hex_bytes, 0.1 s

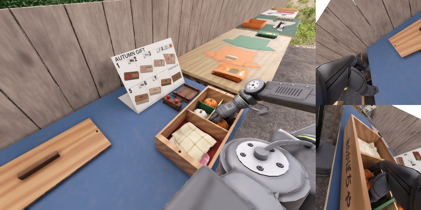R 287 472 380, -4 100 0, -99 -4 -16, 74, tips 12 -4 104, 20 82 105, 6 82 106, -8 34 54, -18 33 48. L -499 312 -201, 0 100 0, 89 0 -45, 44, tips 13 -11 105, 17 -67 105, 3 -68 105, -11 -68 102, -24 -70 92. Base. Head -40 43. Camera 504, 0 68 73, 100 0 0

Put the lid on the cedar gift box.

7FC80B7CD800800800158800800800800800800800800800800800800800800800800800800800800800727800800800800800800800800800800800800800800800800800800800800
